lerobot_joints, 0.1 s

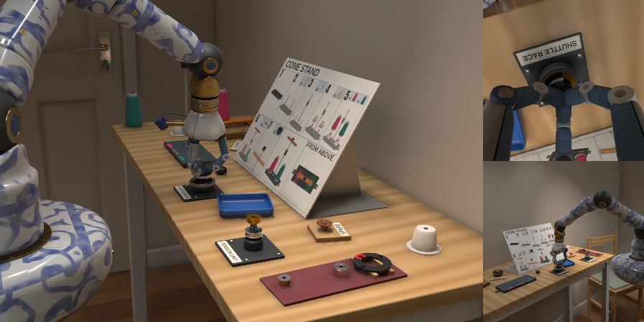R joints -63 51 -46 93 52 55 -45, 490 305 47, 1 13 -99, 75 65 10, 0, tips 0 -8 132, 7 4 132, -7 4 132. Torso joints 527. Base. Camera 81 -797 445, 40 87 -30, 91 -41 1
{"j1.pos": -63.1, "j2.pos": 51.0, "j3.pos": -46.0, "j4.pos": 92.9, "j5.pos": 52.3, "j6.pos": 54.7, "j7.pos": -44.7, "grip.pos": 0, "thumb_x.pos": 0.0, "thumb_y.pos": -8.2, "thumb_z.pos": 131.9, "index_x.pos": 7.1, "index_y.pos": 4.1, "index_z.pos": 131.8, "middle_x.pos": -6.9, "middle_y.pos": 4.0, "middle_z.pos": 131.9, "t1.pos": 526.7, "forward.pos": 0.0, "left.pos": 0.0, "turn_left.pos": 0.0}

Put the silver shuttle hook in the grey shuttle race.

{"j1.pos": -61.0, "j2.pos": 49.5, "j3.pos": -43.3, "j4.pos": 95.5, "j5.pos": 55.7, "j6.pos": 51.8, "j7.pos": -49.6, "grip.pos": 0, "thumb_x.pos": 0.0, "thumb_y.pos": -2.3, "thumb_z.pos": 127.9, "index_x.pos": -1.4, "index_y.pos": -0.6, "index_z.pos": 125.3, "middle_x.pos": 1.7, "middle_y.pos": -0.7, "middle_z.pos": 125.3, "t1.pos": 526.7, "forward.pos": 0.0, "left.pos": -0.1, "turn_left.pos": 0.0}
